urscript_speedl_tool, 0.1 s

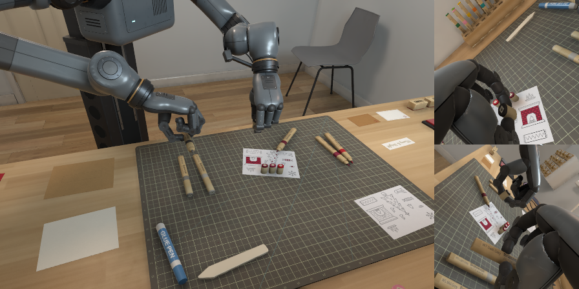R -62 371 528, 26 96 -13, 96 -24 17, 3, tips 18 31 108, 25 56 109, 6 45 63, -14 43 56. L 107 382 593, -4 100 0, -16 -1 99, 4, tips 18 -30 108, 25 -57 109, 6 -45 65, -13 -42 58. Camera 1221, 1 59 81, 100 -1 0

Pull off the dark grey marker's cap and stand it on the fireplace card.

speedl(in_tool([-0.027, -0.096, 0.043, 0.41, 0.25, 0.51]), a=5) # right
rq_move(255) # right
set_thumb([0.000, 0.000, 0.000]) # right
set_index([0.000, 0.000, 0.000]) # right
set_middle([0.000, 0.000, 0.000]) # right
set_ring([0.000, 0.000, 0.000]) # right
speedl(in_tool([-0.003, -0.003, 0.076, 0.04, -0.11, 0.03]), a=5) # left
rq_move(255) # left
set_thumb([0.000, 0.000, 0.000]) # left
set_index([0.000, 0.000, 0.000]) # left
set_middle([0.000, 0.000, 0.000]) # left
set_ring([0.000, 0.000, 0.000]) # left
